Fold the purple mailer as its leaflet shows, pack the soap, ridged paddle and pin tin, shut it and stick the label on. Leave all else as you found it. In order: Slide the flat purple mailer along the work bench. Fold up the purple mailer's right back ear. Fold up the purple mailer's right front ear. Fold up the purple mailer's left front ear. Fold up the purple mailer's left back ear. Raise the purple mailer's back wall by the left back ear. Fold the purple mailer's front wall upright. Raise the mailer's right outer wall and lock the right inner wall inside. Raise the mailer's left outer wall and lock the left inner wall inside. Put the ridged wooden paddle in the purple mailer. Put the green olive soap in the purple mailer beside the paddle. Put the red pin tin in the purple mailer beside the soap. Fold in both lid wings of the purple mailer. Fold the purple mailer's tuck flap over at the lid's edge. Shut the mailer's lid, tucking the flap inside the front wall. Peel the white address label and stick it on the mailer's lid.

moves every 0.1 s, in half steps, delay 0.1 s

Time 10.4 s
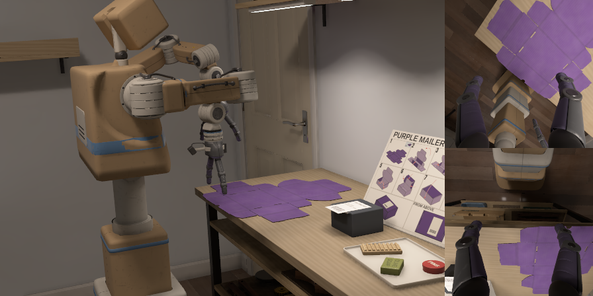C511 R484619721500600500466500594126t500426646i500574647e504537679 L489593793507599515590500457126t500575646i500426647e444510818

B490553506
B491548505
B492543504
B493538504
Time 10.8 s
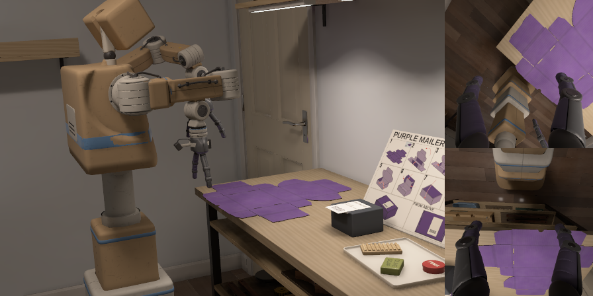C511 R472619741500600500465500594126t500426646i500574647e494537698 L476593814507599515591500459126t500575646i500426647e432510836

B494532503
B495526502
B497520502
B498512502
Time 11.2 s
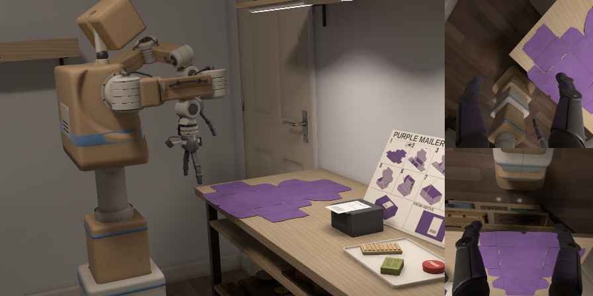C511 R465619753500600500464500593126t500426646i500574647e488537709 L469593825507599515591500459126t500575646i500426647e425510847

B499505501
hold
hold
hold
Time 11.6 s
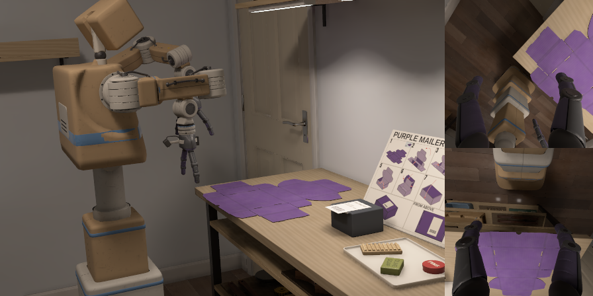C511 R465619755500600500464500593126t500426646i500574647e487537710 L468593827507599516591500460126t500575646i500426647e424510848

hold
hold
hold
hold
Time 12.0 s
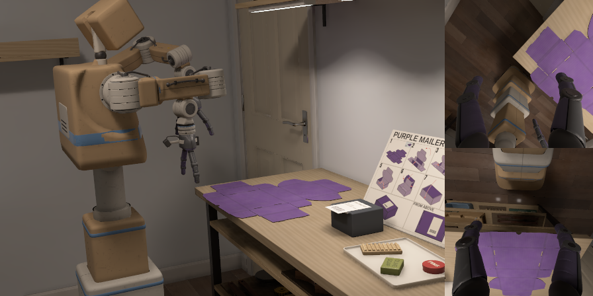C511 R464619755500600500464500593126t500426646i500574647e487537711 L468593827507599515591500460126t500575646i500426647e424510848

R515500480500472500500t500503500i500497500e510476483 L518510495505508497500t500497500i500504500e515494483
R533504460500444500500t500512500i500488500e520450466 L541522496513516494500t500488500i500512500e528488463
R547506445500424500500e524438454 L559532493516524491500t500488500i500512500e539490451
R551508440501416502500t500510500i500489500e525456448 L563534493518526490500t500490500i500511500e539502454
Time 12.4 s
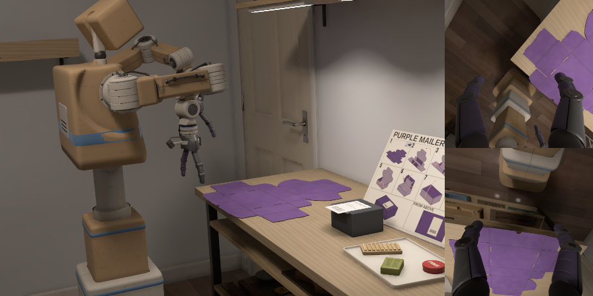C511 R469620750500600500441501581117t500433647i500566647e490528705 L473596827511597520588500453117t500567647i500434647e429509842

R557508441501410502500t500507499i500490499 L563538496516526489500t500493500i500511500e539518461
R559510442498410501500t500506500i500489500 L561542497515526487500t500494500i500511500e536530468
R564512446497410499500t500506500i500489500e523498445 L559544498514526485500t500495500i500511500
R572514450497410499500t500506500i500488499 L558544496514524485500t500494499i500511499
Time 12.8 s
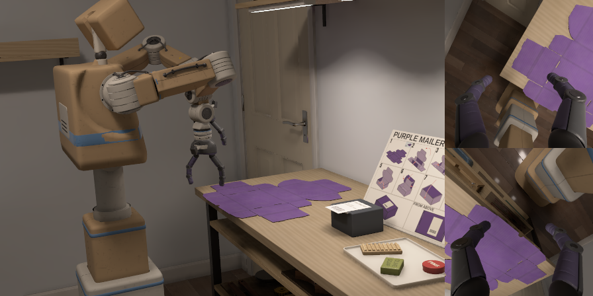C511 R482622738500600499404500529094t500443646i500553647e495525693 L487605827522593528578500437093t500557646i500447647e436513835

R580516454496410498500t500507500i500488495 L558546496514524485500t500493500i500511495
R586516460493410497500t500507500i500488490 L558548496514524485500t500492500i500512490e525554483
R592518471491410494500t500508500i500487485 L555550498513524484500t500492500i500513485e518564495
R595520483490408492500t500508497i500489489 L553552500510524483500t500492496i500511488e513568501
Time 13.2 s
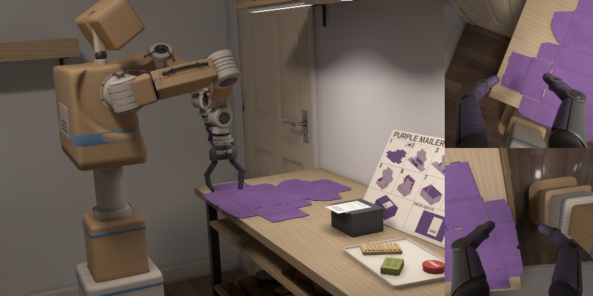C511 R500626729502600496407500464070t500451646i500538640e497524688 L501615826536588532566501425070t500549646i500462640e441524831

R598522498488410486500t500508493i500497493e495530525 L553552500509524484500t500492493i500510493e509568503
R603524509486410480500t500508490i500497497e496548529 L553554500509524484500t500492490i500503497e507570503
R601528520486414473500t500512487i500498499e496558532 L550552499507524483500t500488487i500504499e501568504
R601528530489418466500t500511490e494560526 L546552500504524481500t500489490e494566509
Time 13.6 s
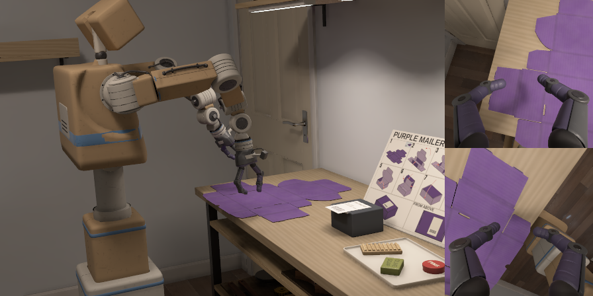C511 R522632729516598492447501415052t500462638i500530631e496532693 L513627826550581530552500415049t500538638i500472630e443537831

R595528539493420459500t500508499i500494499e499562506 L544554501499524481500t500492494e487568514
R592528545501422453500t500494505i500499500e506564484 L543552502499524481500t500496500i500501500e481574515
R590530552511424449500t500497500e509566460 L541548503497524482500t500503504i500507498e481574511
R584528554518430449500t500500496e508572448 L534540503497520482500t500506503i500500501e484564501
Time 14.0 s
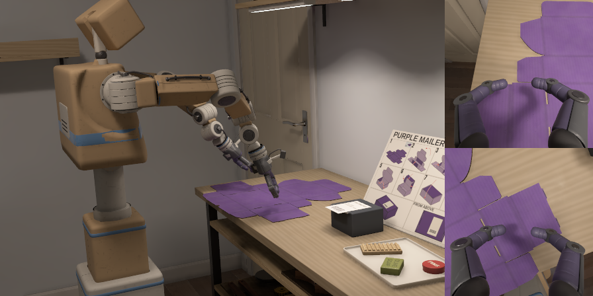C511 R544638738544589506503505400043t500467636i500527630e497544691 L523638826564574521537495407037t500528631i500474630e440551833

R571522546519442453500t500505495e502572450 L518522502499512488500t500498498e491540497
R556516534515454463500e495566465 L504506499t500495497i500497501
R531506520511472478500t500503499i500492497e495544482 L497498499499502498500
Rt500501499i500501500
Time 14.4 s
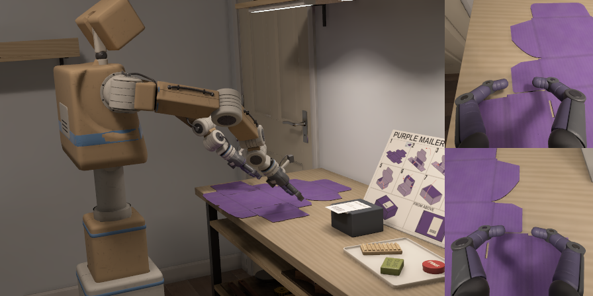C511 R558643747560572535543508410041t500471631i500528630e497555683 L527643826569571516529492405036t500527631i500475631e439556833

R497496502i500501501
hold
R497498499502500499500
Ri500501500
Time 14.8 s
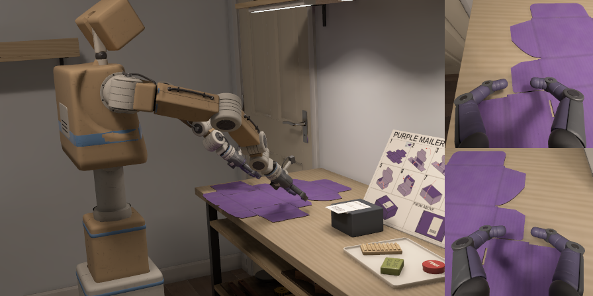C511 R559643748560570537545509411039t500471630i500527631e497556682 L527643826569570515529492405035t500526630i500474631e438556834

hold
L497496502
hold
L497496499
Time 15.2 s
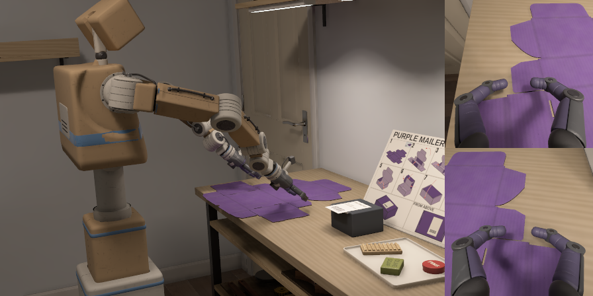C511 R559643748560570538545509411040t500471630i500528631e497556682 L527643827569570515529492405035t500526630i500474631e438556834

hold
hold
R497512502 L497514502
R496528505 L496530505
R496534505 L495534503
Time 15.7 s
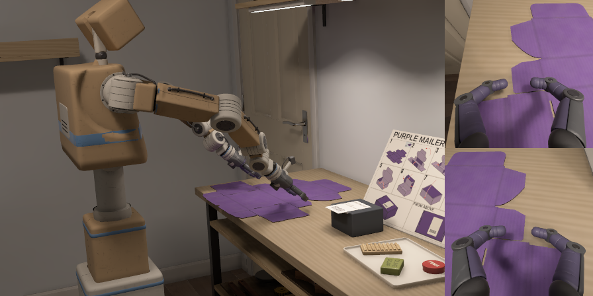C511 R559645748560570538545509411040t500471630i500528631e496559684 L527645827569571515529492405035t500526630i500474631e438558832

R494530502 L496528498
R487522502 L492522491
R478510503 L487510485
R464506498498500504500 L476504480498500504500
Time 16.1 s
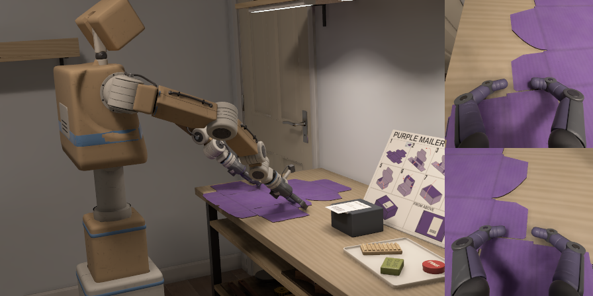C511 R558651749561570538545509411040t500471630i500528630e494563686 L527651826570570515529492405035t500526630i500475630e438562830

R455504488495502511500 L465502478495502511500
R447504480494502516500 L459502480496504515500
R445504477495502518500i500501502 L456502479494504516500
R444502476495504518500 L454502479493502517500
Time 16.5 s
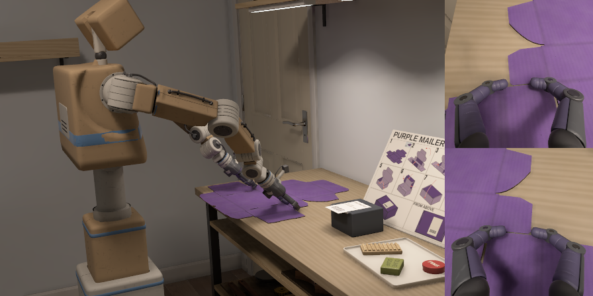C511 R550651747556575535543509410039t500471630i500527629e496558682 L521651822565575512528491404034t500526630i500475630e438559834

R444502476494504519500 L454502479493502517500i500499501
R444504476494504519500i500503502 L454502479494504519500i500499502
R444504476495504518500i500503503 L455502480495504518500
R443504474495502518500i500504503 L452502480493504517500
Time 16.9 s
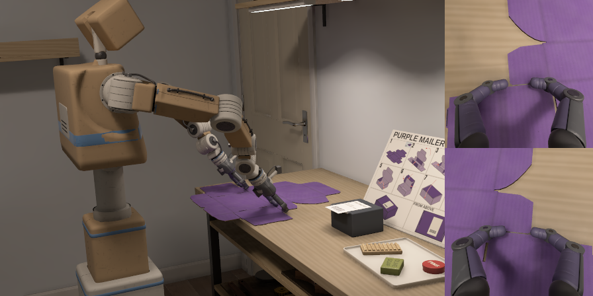C511 R539651742548582530540510409038t500471630i500526629e498555678 L512651818556583507527491404034t500526630i500475630e437555836

R444504476494502519500 L452502480493502517500
R447504476493504517500i500505503 L455502480494502516500i500498502
R452502480494504516500 L461498483493502515500
R474496484i500506503 L476480487495502511500i500497503
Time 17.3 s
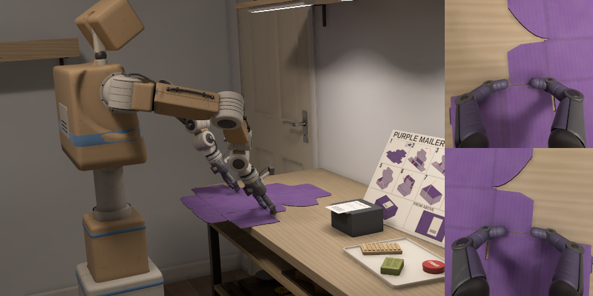C511 R529651738539588525536511407038t500471630i500526630e499553676 L503651814546589503526490404034t500526630i500476630e436552838

R498488490 L493462486
R514482493504498502500i500506503 L496456459504498499500i500499500
R522480497507496503500i500502501 L491466428508496497500i500501499
R526484499511496505500i500498499 L488478406509496496500i500501498
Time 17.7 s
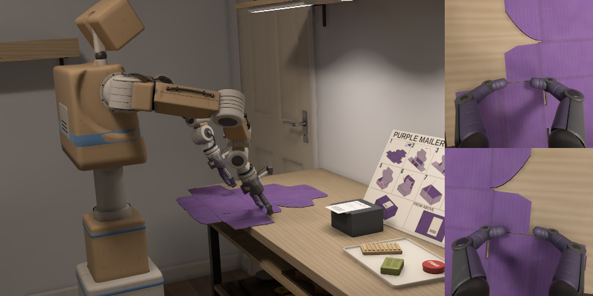C511 R529649736536590526537513408044t500471630i500532633e499551673 L501645808544590504527491404036t500526630i500473632e439548836

R523488501512496504500i500496498 L486488395512496496500
R513492501508496502500 L482494393512496496500
L483498398511494495500
L486514427509496496500
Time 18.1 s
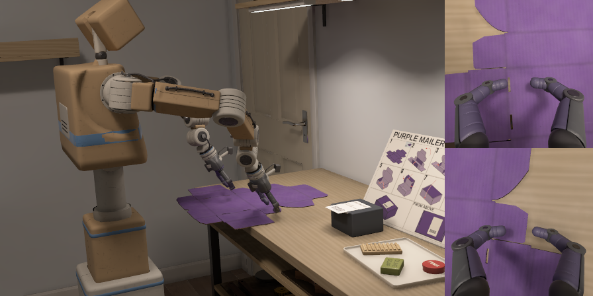C511 R533647737533589533539519410041t500471630i500528631e500551670 L498643787546588512529497404035t500526630i500474631e446551817

L491532460506498498500
R497496502 L494538485
L498536497
L499530503
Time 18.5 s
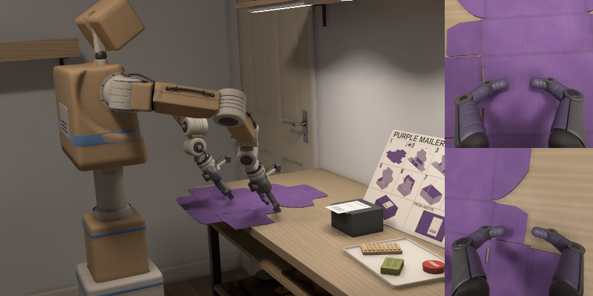C511 R533647737533589533539519410040t500471630i500528631e500551670 L497650779547587516531500405035t500526630i500474630e447557809

L499522503
L497520502t500501501
Lt500499501i500505501
Lt500496500i500510499
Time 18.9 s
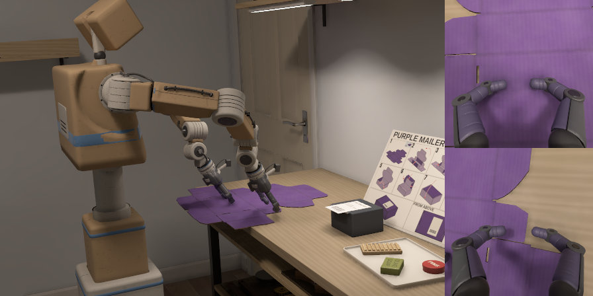C511 R533647737533589533539519410040t500471630i500528631e500551671 L498651779548586516531500405035t500525628i500473628e446558809

Lt500492499i500515497
L495518503
Lt500495501i500506500
R497494502 Lt500499503i500499502
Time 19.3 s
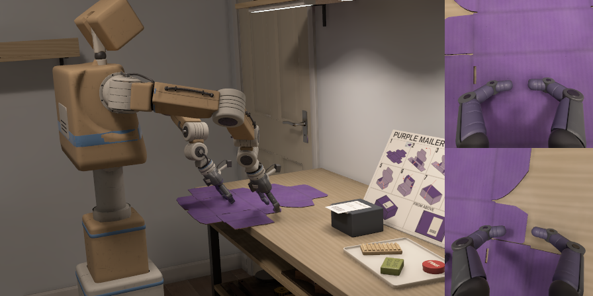C511 R533647736533589533539519410040t500471630i500528631e500551671 L499652778548586515531499405018t500521625i500486625e446558808

R495492503 Lt500502504i500494504
Lt500503504i500492504
Li500491505
Lt500503505i500491505
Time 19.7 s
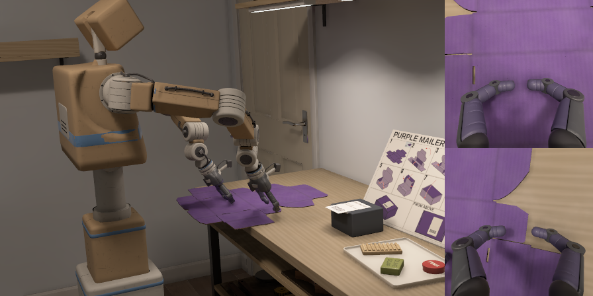C511 R533647737533589533539519410040t500471630i500528631e500551671 L499652778548586514531499405019t500521625i500485625e446558809

Lt500503504
R499500503 Lt500504504i500491505
R502508506
R503516508
R501516509
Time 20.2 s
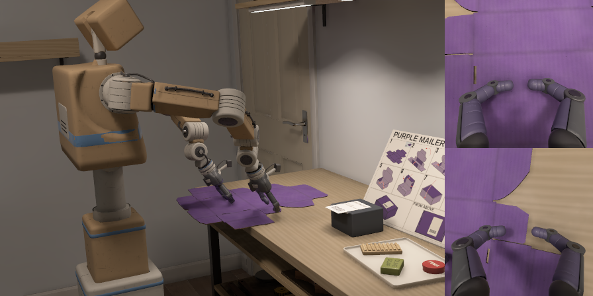C511 R533648737533589533539519410040t500471630i500528631e499552672 L499652778548586515531499405022t500522625i500484626e446558808

R497512509
R493504515
R490502517
R491500516
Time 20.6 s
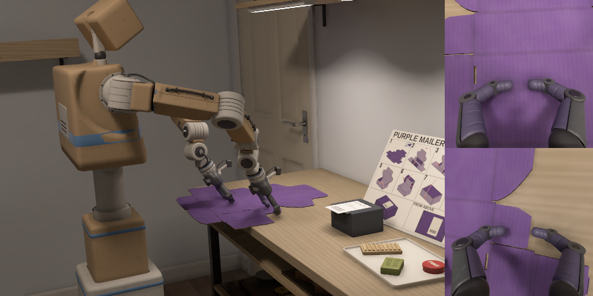C511 R533650740533589533539519410040t500471630i500528630e499553675 L499652778548586515531499405022t500522625i500483626e446558808

R494500512
R494496509 Li500492505
R494490509
R496480508i500496500
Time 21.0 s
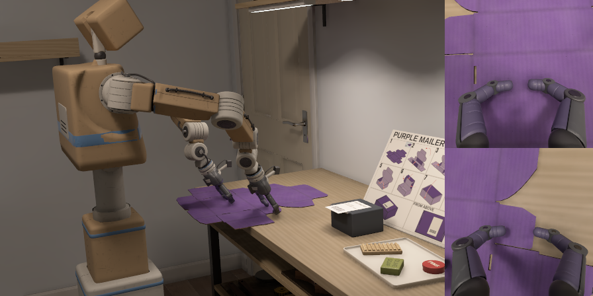C511 R533650741533589532539518410044t500471630i500531631e499553676 L499652778548586515531499405022t500522625i500483626e446558808

R496470508i500494499
R495464511i500493499
R493460517i500492498
R492458523
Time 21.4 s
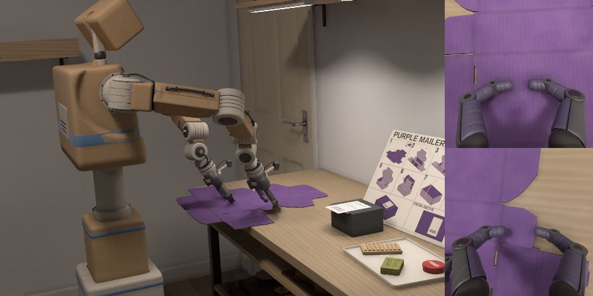C511 R532645741533589532539519410045t500471630i500533632e500549675 L499652778548586515531499405022t500522625i500483626e446558808

R490462524i500491497
R493468515i500490497
R497480502i500490498
R504504481
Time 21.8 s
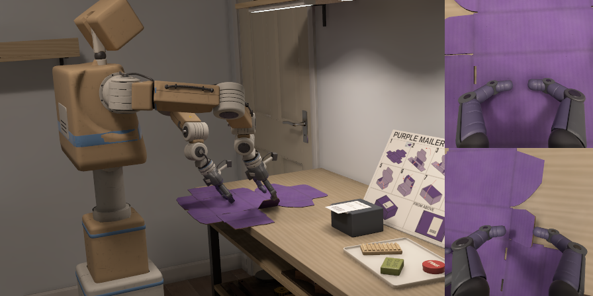C511 R531638744533589533539519410038t500471630i500526630e500546675 L498652778548586515531499405022t500522625i500483626e446558808

R510528466i500502501
R510544469i500505501
R503548483
R496538505
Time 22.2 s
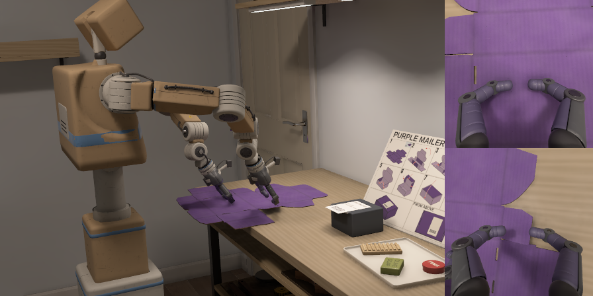C511 R534645739533589533539519410038t500471630i500526630e500551672 L498652778548586515531499405023t500522625i500483626e446558808

R490520524
R485494535502498499500
R485470537503498501500
R486454539504498502500
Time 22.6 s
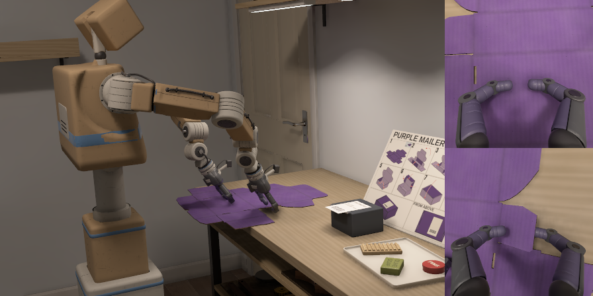C511 R532648743533588534540520410040t500471630i500528630e499552676 L498652778548586515531499405023t500522625i500483626e446558808

R484452540507496503500
R480458548509496503500
R479472554512494504500i500499500
R477490558513492505500
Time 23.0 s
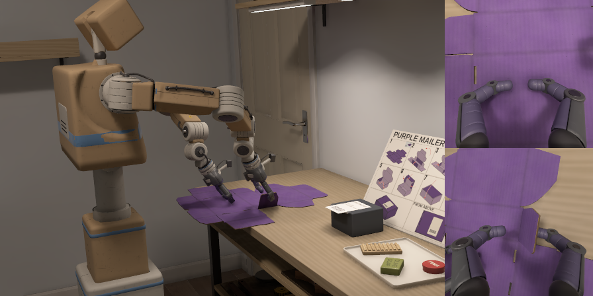C511 R529639753530587539541526413041t500471630i500529631e499549679 L498652778548586515531499405023t500522625i500483626e446558808

R478506556515492504500
R481522550514494503500
R482530541512494504500i500498500
R486534529
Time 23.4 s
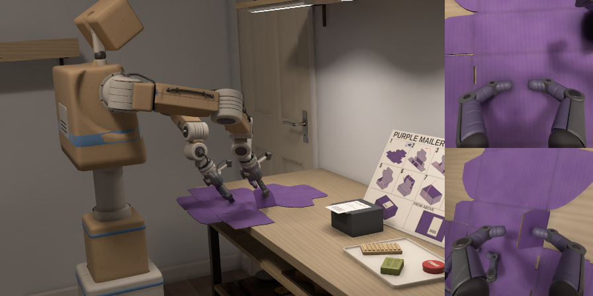C511 R525642764525583549545535418041t500471630i500529631e497554683 L498652778548586515531499405023t500522625i500483626e446558808

R491530518506498501500
R494516509
R498498501
R500480493497502499500
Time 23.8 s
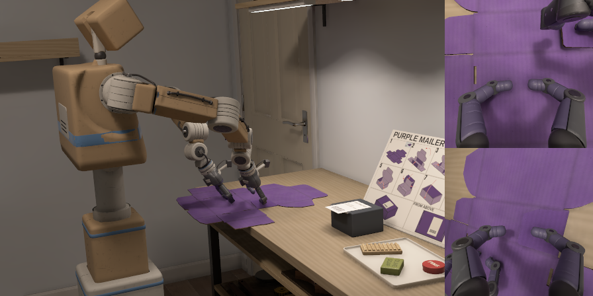C511 R523647767523582552546538420039t500471630i500527630e496558685 L498652778548586515531499405023t500522625i500483626e446558808

R504464485494502499500
R507452478493502497500i500501500
R507446478493504497500
R507440475488506496500
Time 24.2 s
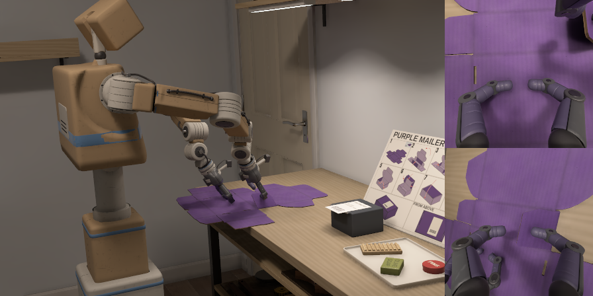C511 R524639763525583549545535418039t500471630i500527630e498551681 L498652778548586515531499405023t500522625i500483626e446558808

R509440474485508496500
R508446477485508496500
R506458481488506496500
R502476492492502498500
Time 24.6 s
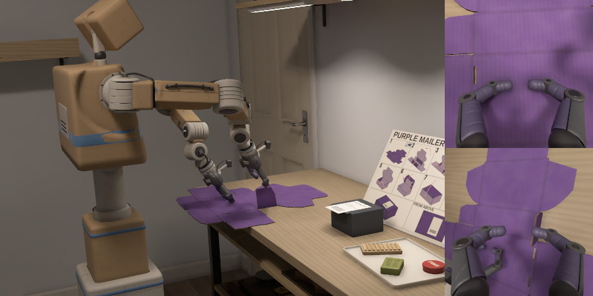C511 R527628758530587540541526413040t500471630i500528630e500542681 L498652778548586515531499405023t500522625i500483626e446558808

hold
hold
hold
hold
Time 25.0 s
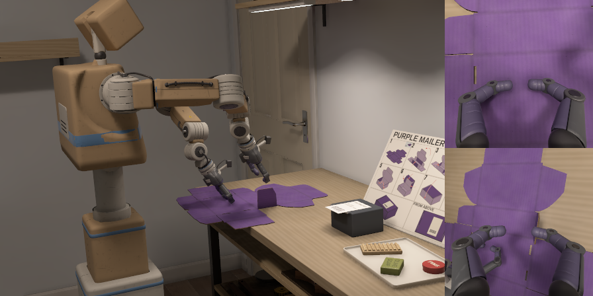C511 R527626757530588538541524412040t500471630i500528630e499541682 L498652778548586515531499405023t500522625i500483626e446558808

hold
R498500501
hold
hold
hold
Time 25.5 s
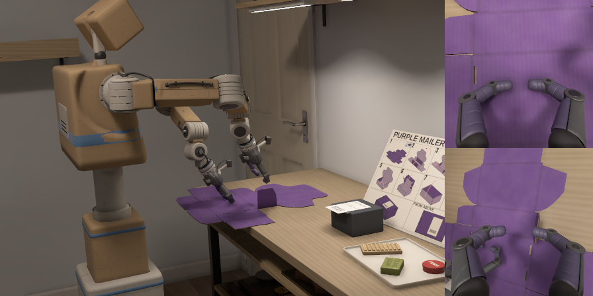C511 R527627757530588538541524412040t500471630i500528630e499541682 L498652778548586515531499405023t500522625i500483626e446558808

R481500479503500501500
R461502451506498501500
R446504426506496501500
R435506409507496503500
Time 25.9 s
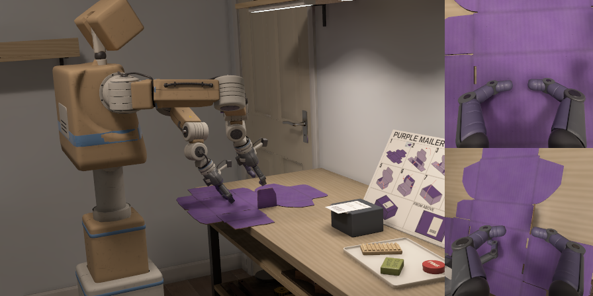C511 R521627748530587541542526413040t500471630i500528630e501541671 L498652778548586515531499405023t500522625i500483626e446558808

R425514406508496512500e494506392
R420522412505496521500
R418532428503496532500
R413542438501496540500
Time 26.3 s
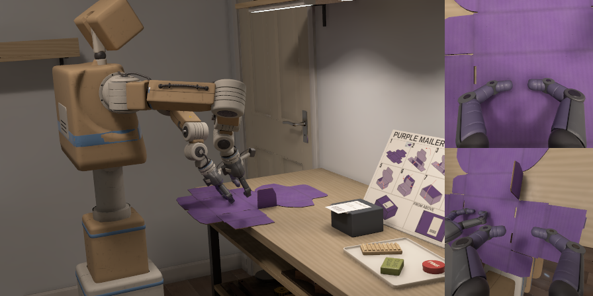C511 R504632730517588545540536415040t500471630i500528630e498544650 L498652778548586515531499405023t500522625i500483626e446558808

R415550447500496546500
R421554453499496547500
R445558470502496535500
R465562485503498522500
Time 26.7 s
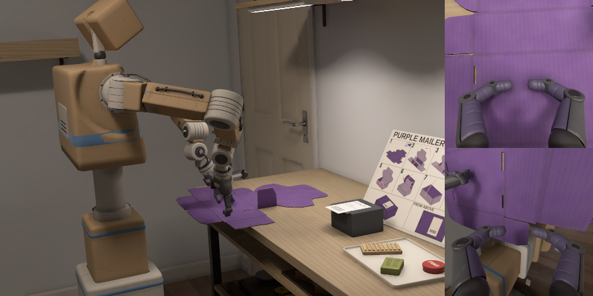C511 R488644720489588546529547417040t500471630i500528630e495551643 L498652778548586515531499405023t500522625i500483626e446558808

R481556504504498509500
R488542521
R486520536
R486498546e512504545
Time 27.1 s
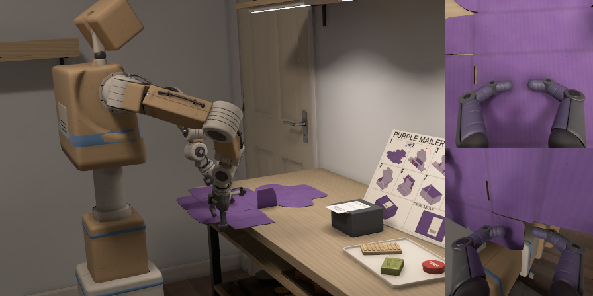C511 R485653723484587547528550418040t500471630i500528630e495558647 L498652778548586515531499405023t500522625i500483626e446558809

R487470541489502498500e520478550
R492448527478500493500
R494440531472500491500
R495446538472500491500
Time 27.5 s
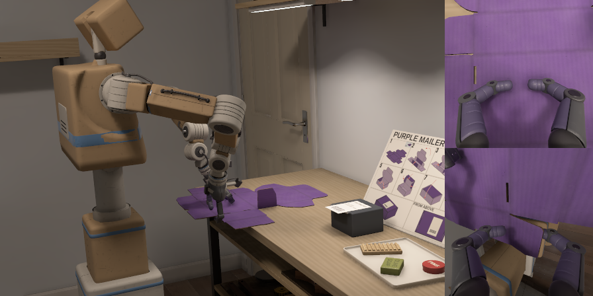C511 R483645730488592536529538412041t500471630i500529631e499551659 L498652778548586515531499405023t500522625i500483626e446558808

R491454547480500492500
R486466554492500496500
R483482560506500501500
R481500560513500505500
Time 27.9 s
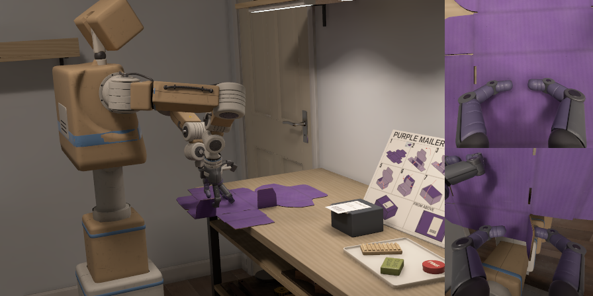C511 R481639741490595530530532410041t500471630i500529631e500547673 L498652778548586515531499405023t500522625i500483626e446558808

R482516554515500504500i500498499
R481528547515500504500i500498500
R485534535
R490532521507500503500i500498500
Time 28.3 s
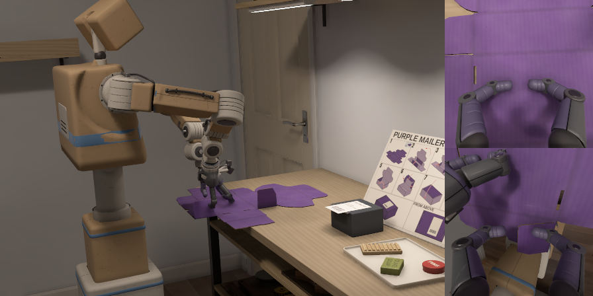C511 R478644750487591539529541413040t500471630i500528630e498554677 L498652778548586515531499405023t500522625i500483626e446558808

R494520512
R497504502
R501484494499500498500
R503466486496500498500
